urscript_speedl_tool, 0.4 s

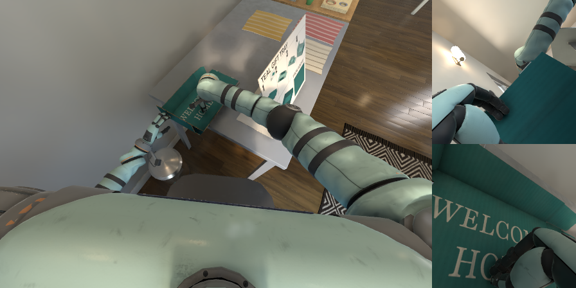R -63 587 428, 10 97 -21, -42 23 88, 0, tips 10 32 104, 18 38 104, 3 40 104. L -204 521 317, 49 42 76, -23 91 -35, 47, tips 12 -9 105, 18 -68 105, 4 -70 105. Base. Head 6 63. Camera 1400, -1 92 39, 100 1 0

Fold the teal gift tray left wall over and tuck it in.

speedl(in_tool([0.000, 0.000, 0.000, 0.00, 0.00, 0.00]), a=5) # right
rq_move(254) # right
set_thumb([0.000, 0.000, 0.000]) # right
set_index([0.000, 0.000, 0.000]) # right
set_middle([0.000, 0.000, 0.000]) # right
speedl(in_tool([0.000, -0.035, 0.057, -0.18, 0.00, 0.00]), a=5) # left
rq_move(106) # left
set_thumb([0.000, 0.000, 0.000]) # left
set_index([0.000, 0.000, 0.000]) # left
set_middle([0.000, 0.000, 0.000]) # left
set_base([0.000, 0.000, 0.000])
set_head([0.00, 0.00])
